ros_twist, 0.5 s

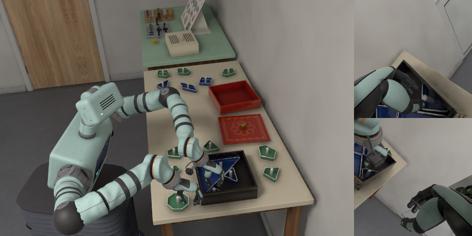R 557 -246 986, 0 0 -100, 99 16 0, 21, tips 12 22 104, 18 57 105, 3 56 106. L 624 -58 886, -4 -1 -100, -99 -14 4, 20, tips 13 -23 105, 18 -55 106, 3 -56 106. Base. Camera 713 -1080 1924, -17 80 -57, 99 15 -7

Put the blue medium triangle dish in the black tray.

right_twist: {linear: {x: 0.001, y: 0.160, z: -0.023}, angular: {x: 0.00, y: 0.01, z: -0.06}}
right_gripper: {position: 0.021}
right_thumb: {thumb_x: 0.000, thumb_y: 0.000, thumb_z: 0.000}
right_index: {index_x: 0.000, index_y: 0.000, index_z: 0.000}
right_middle: {middle_x: 0.000, middle_y: 0.000, middle_z: 0.000}
left_twist: {linear: {x: -0.036, y: 0.194, z: 0.055}, angular: {x: -0.01, y: -0.03, z: -0.18}}
left_gripper: {position: 0.022}
left_thumb: {thumb_x: 0.000, thumb_y: 0.000, thumb_z: 0.000}
left_index: {index_x: 0.000, index_y: 0.000, index_z: 0.000}
left_middle: {middle_x: 0.000, middle_y: 0.000, middle_z: 0.000}
cmd_vel: {linear: {x: 0.000, y: 0.000}, angular: {z: 0.000}}
